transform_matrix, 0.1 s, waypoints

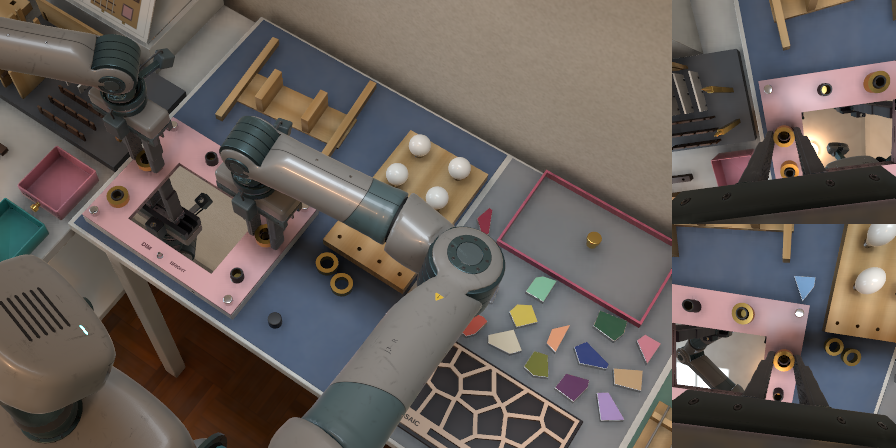R 509 59 834, 0 0 -100, -8 -100 0, 35. L 528 314 834, 0 1 -100, -7 -100 -1, 36. Base. Camera -43 -431 2226, 40 25 -88, 51 -86 -2
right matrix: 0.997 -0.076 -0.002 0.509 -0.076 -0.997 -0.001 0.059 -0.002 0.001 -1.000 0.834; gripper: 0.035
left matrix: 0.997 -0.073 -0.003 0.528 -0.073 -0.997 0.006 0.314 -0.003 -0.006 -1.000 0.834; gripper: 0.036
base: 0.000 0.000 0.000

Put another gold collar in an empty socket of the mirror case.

right matrix: 0.996 -0.088 0.001 0.509 -0.088 -0.996 0.007 0.058 0.000 -0.007 -1.000 0.831; gripper: 0.030
left matrix: 0.997 -0.075 0.002 0.528 -0.075 -0.997 0.002 0.314 0.002 -0.002 -1.000 0.831; gripper: 0.030
